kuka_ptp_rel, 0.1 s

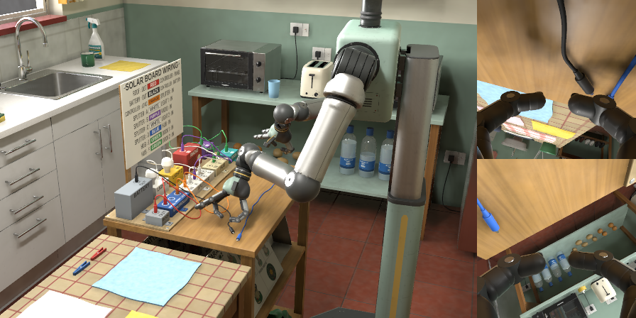R joints 4 41 -42 123 0 -113 67, 390 -308 104, 18 -56 -81, 89 -27 38, 20, tips 0 -19 129, 23 103 129, 0 19 130, -23 95 135. L joints 16 30 -55 103 6 -104 44, 453 222 35, 21 49 -85, -98 7 -20, 20, tips 0 20 129, 23 -102 129, 0 -18 131, -23 -101 130. Torso joints 853. Base. Camera -57 1860 947, 25 -89 -37, -96 -28 1

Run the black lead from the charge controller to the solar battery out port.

L: PTP_REL {A1 -0.05, A2 -0.69, A3 0.59, A4 -0.85, A5 1.09, A6 -1.17, A7 1.20}
L: GRIP(20.2)
